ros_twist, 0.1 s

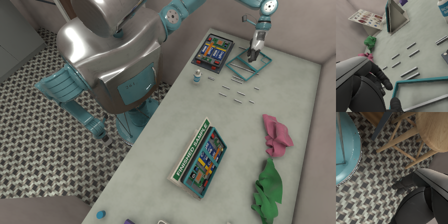R 92 -304 583, -58 -24 -78, 79 5 -61, 96, tips 15 -12 123, 21 106 124, 4 106 125. L 416 514 914, 8 -7 -99, -60 80 -10, 9, tips 18 -30 106, 18 -64 107, 6 -44 74. Base. Camera 590 -195 1544, -33 29 -90, 68 74 -2

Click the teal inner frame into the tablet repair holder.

right_twist: {linear: {x: 0.000, y: 0.000, z: 0.000}, angular: {x: 0.00, y: 0.00, z: 0.00}}
right_gripper: {position: 0.096}
right_thumb: {thumb_x: 0.000, thumb_y: 0.000, thumb_z: 0.000}
right_index: {index_x: 0.000, index_y: 0.000, index_z: 0.000}
right_middle: {middle_x: 0.000, middle_y: 0.000, middle_z: 0.000}
left_twist: {linear: {x: 0.010, y: 0.029, z: -0.014}, angular: {x: 0.04, y: 0.02, z: -0.71}}
left_gripper: {position: 0.009}
left_thumb: {thumb_x: 0.000, thumb_y: 0.000, thumb_z: 0.000}
left_index: {index_x: 0.000, index_y: 0.000, index_z: 0.000}
left_middle: {middle_x: 0.000, middle_y: 0.000, middle_z: 0.000}
cmd_vel: {linear: {x: 0.000, y: 0.000}, angular: {z: 0.00}}
